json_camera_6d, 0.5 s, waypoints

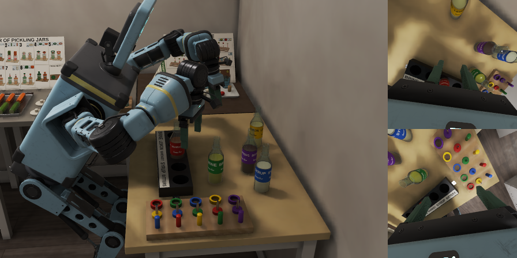R -8 22 1269, -2 89 45, -34 42 -84, 110. L 87 -108 1559, 18 86 47, 38 38 -84, 42. Base. Camera 861, 1 -89 -46
{"right": {"position": [-0.008, 0.022, 1.269], "rotation": [0.940, 0.170, -0.296, -0.341, 0.422, -0.840], "gripper": 0.110}, "left": {"position": [0.087, -0.108, 1.559], "rotation": [0.909, -0.329, 0.255, 0.375, 0.381, -0.845], "gripper": 0.042}, "base": [0.000, 0.000, 0.000]}

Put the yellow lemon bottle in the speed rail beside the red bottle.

{"right": {"position": [-0.008, 0.022, 1.269], "rotation": [0.940, 0.170, -0.296, -0.341, 0.422, -0.840], "gripper": 0.110}, "left": {"position": [0.266, -0.111, 1.648], "rotation": [0.918, -0.268, -0.294, -0.147, 0.458, -0.877], "gripper": 0.042}, "base": [0.000, 0.000, 0.000]}
